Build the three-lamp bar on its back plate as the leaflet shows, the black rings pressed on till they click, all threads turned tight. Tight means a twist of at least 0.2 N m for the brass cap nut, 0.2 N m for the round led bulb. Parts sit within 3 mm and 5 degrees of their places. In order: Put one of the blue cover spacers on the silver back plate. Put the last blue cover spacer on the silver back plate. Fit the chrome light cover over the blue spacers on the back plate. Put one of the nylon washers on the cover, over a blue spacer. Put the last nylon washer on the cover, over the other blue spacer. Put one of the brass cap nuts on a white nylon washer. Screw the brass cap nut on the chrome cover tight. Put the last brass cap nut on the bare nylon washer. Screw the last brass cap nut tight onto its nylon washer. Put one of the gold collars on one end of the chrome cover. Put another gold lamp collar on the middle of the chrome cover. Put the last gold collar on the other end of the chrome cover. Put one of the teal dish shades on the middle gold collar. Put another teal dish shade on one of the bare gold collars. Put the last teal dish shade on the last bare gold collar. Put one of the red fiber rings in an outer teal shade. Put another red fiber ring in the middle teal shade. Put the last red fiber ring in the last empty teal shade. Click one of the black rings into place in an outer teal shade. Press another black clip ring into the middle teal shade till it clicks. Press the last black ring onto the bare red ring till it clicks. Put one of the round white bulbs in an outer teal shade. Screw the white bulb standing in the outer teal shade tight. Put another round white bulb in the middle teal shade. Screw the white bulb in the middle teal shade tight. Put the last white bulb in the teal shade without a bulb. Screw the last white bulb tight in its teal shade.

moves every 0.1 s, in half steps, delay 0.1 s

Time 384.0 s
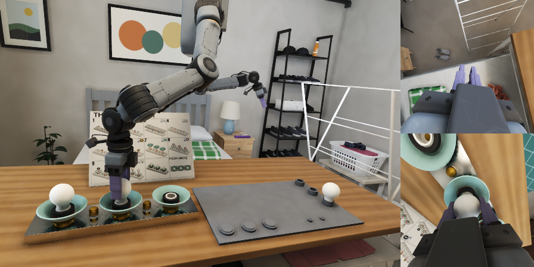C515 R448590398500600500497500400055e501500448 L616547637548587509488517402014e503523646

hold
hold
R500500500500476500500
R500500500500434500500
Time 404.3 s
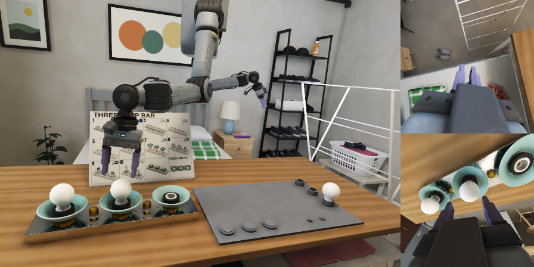C515 R447574397492599485599510510069e500517472 L616547637548587509488517402014e503523646

R501498498500494500500
hold
hold
hold
B503501505
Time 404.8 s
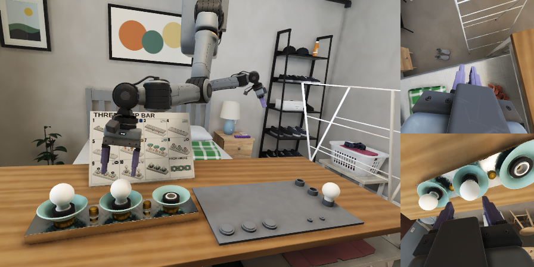C515 R447574397492599485598510515069e499517473 L616547637548587509488517402014e503523646

B511503519
R504502502 B520506537
B527508549
B528508550
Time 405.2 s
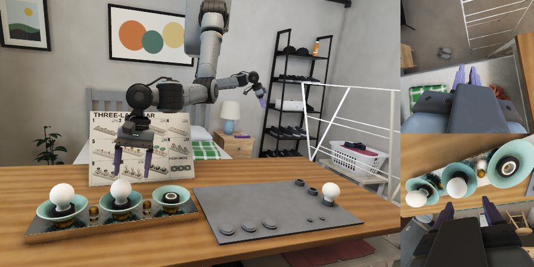C515 R457574396493598484598510519069e509517474 L616548642548587511491517402014e503523647

B523507541
B513504524
hold
hold
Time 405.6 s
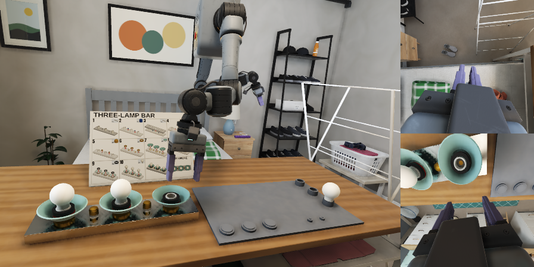C515 R493574395495599484594510532069e531517479 L617547660546587517505517402014e504523649

hold
R502500501
hold
hold
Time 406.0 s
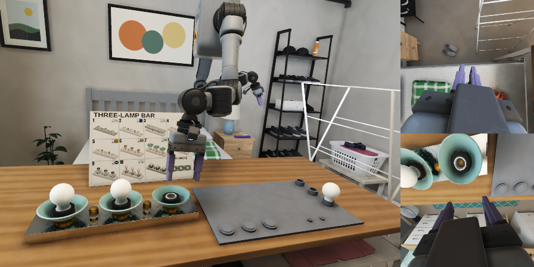C515 R493574394495599484594510532069e531517478 L616547660546587517505517402014e503523649

R514500505500494500500
R530498509500486500500
R559496517503472500500
R583496525503460500500
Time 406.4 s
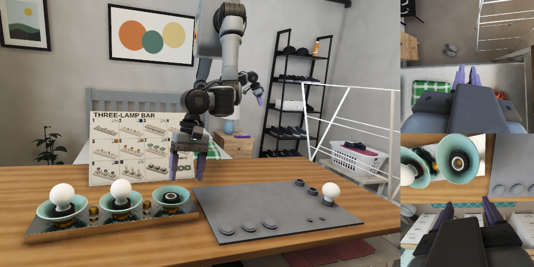C515 R496574395496599483592510537069e531518481 L616547660546587517505517402014e503523649

R603496532503452500500
R615498535506446499500
R617498536506444499500
R618500538504442501500
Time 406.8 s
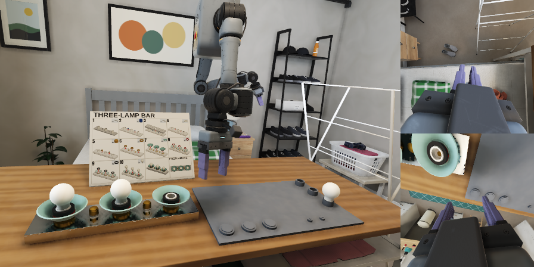C515 R514573401500599485577509563069e530522491 L616547660546587517505517402014e503523649

R620502539504442501500
R618502538504444501500
R617504536504444501500
R617506536504444501500
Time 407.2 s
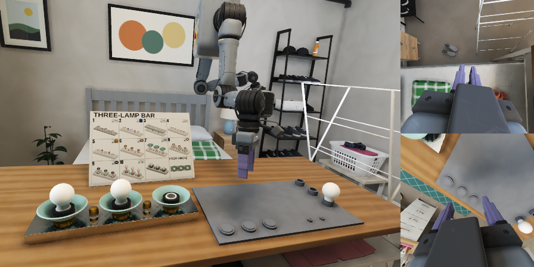C515 R544573410505599490538507592069e530524498 L616547660546587517505517402014e503523649

R617508536503442502500
R617508536503442502500
R617510536503444502500
R617510536502444501500
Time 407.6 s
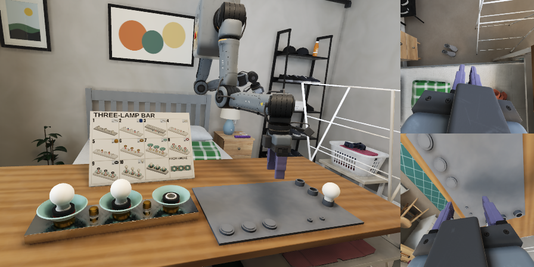C515 R566574418506600495501505600069e533524499 L616547660546587517505517402014e503523649

R615510535500444503500
R615510535500444503500
R614508537500444503500
R614508537500444503500
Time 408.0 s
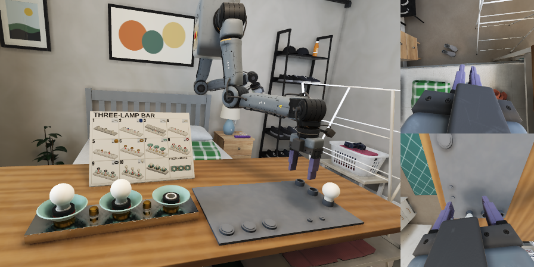C515 R595577427504600499454503589069e542522497 L616547660546587517505517402014e503523649

R613510534500444503500
R607512532500448503500
R588514528499458502500
R564518521499468502500
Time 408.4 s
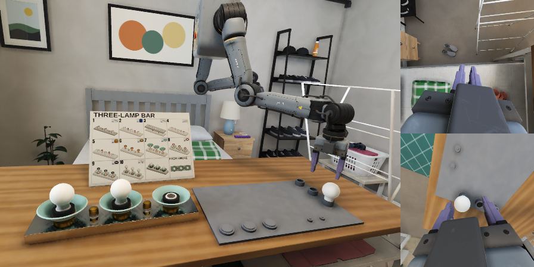C515 R620579434501600500421500562069e555519494 L616547660546587517505517402014e503523649

R533524509500482500500
R510526503
R500518503
hold
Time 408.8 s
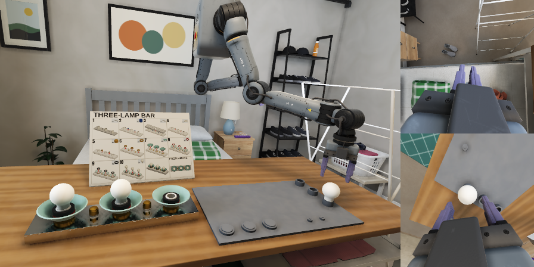C515 R628584437500600500413500549069e562516494 L616547660546587517505517402014e503523649

hold
hold
R498500499
hold
hold
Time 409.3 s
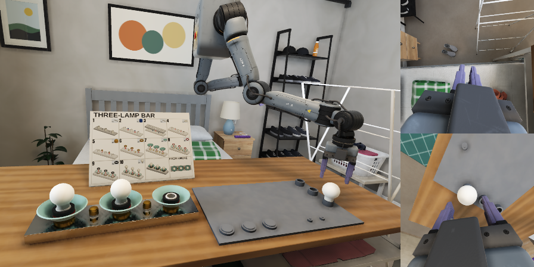C515 R628585437500600500413500549069e562516494 L616547660546587517505517402014e503523649

hold
hold
R498500499
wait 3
R500508500
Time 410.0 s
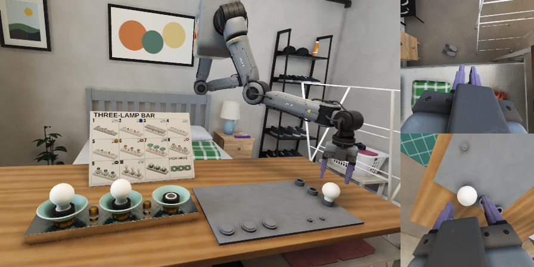C515 R628585437500600500413500549069e562516494 L616547660546587517505517402014e503523649

R500520500
R500536500
R498546499
R500546500
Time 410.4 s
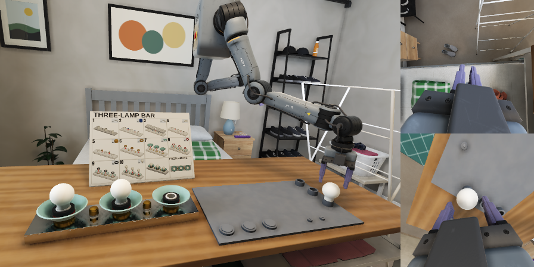C515 R628589437500600500413500549069e563515495 L616547660546587517505517402014e503523649

R500538500
R500528500
R500518500
R500508500
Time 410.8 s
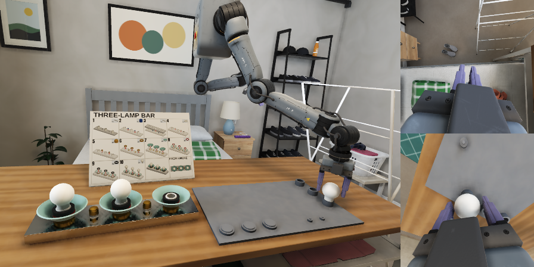C515 R628599437500600500413500549069e566514494 L616547660546587517505517402014e503523649

hold
hold
R500502500500500500484
hold
R500500500
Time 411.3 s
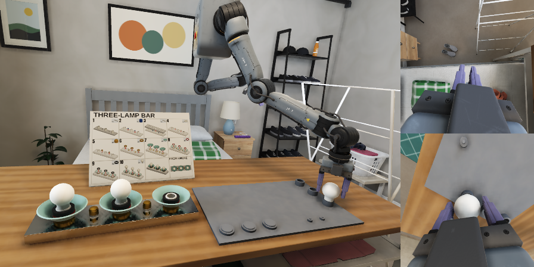C515 R628599437500600500413500549069e567514494 L616547660546587517505517402014e503523649

hold
hold
hold
R500494500
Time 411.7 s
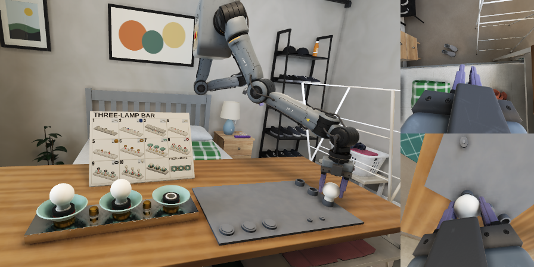C515 R628599437500600500413500549055e567514494 L616547660546587517505517402014e503523649

R500482500
R500464500
R500448500
R485448497499492502500
